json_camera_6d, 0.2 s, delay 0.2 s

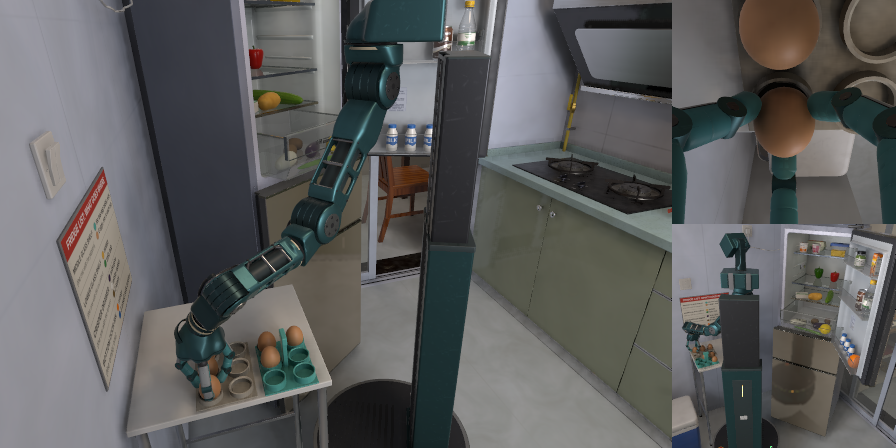R -263 331 884, 2 91 42, 97 8 -22, 36, tips 0 -26 153, 23 13 152, -23 14 153. Base. Camera 1529, -2 -91 -42
{"arm": {"position": [-0.263, 0.331, 0.884], "rotation": [0.231, -0.416, 0.880, 0.973, 0.081, -0.217], "gripper": 0.036, "thumb": [0.000, -0.026, 0.153], "index": [0.023, 0.013, 0.152], "middle": [-0.023, 0.014, 0.153]}, "base": [0.000, 0.000, 0.000]}

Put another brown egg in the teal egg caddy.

{"arm": {"position": [-0.252, 0.303, 0.874], "rotation": [0.244, -0.417, 0.875, 0.970, 0.094, -0.225], "gripper": 0.022, "thumb": [0.000, -0.013, 0.148], "index": [0.009, 0.005, 0.146], "middle": [-0.009, 0.005, 0.146]}, "base": [0.000, 0.000, 0.000]}
